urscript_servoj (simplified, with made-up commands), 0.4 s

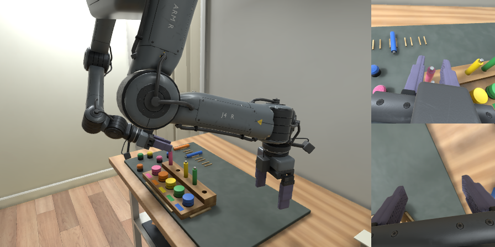R joints -28 3 13 108 -38 -76 -137, 245 -293 125, 2 0 -100, -26 -97 0, 94. L joints -11 34 -99 85 75 -2 33, 143 122 134, 84 -30 -44, -34 -94 0, 30. Torso joints 758. Base. Camera -260 -663 527, 50 80 -32, 85 -53 -1
right: servoj([-0.4948, 0.0477, 0.2229, 1.8796, -0.6714, -1.3340, -2.3949])
right: rq_move(1)
left: servoj([-0.1846, 0.5895, -1.7251, 1.4849, 1.3003, -0.0415, 0.5741])
left: rq_move(175)
set_torso([0.758])
set_base([0.000, 0.000, 0.0000])

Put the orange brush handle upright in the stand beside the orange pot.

left: servoj([-0.1276, 0.8572, -1.6009, 1.9612, 1.0499, -0.4279, 0.5084])
left: rq_move(167)
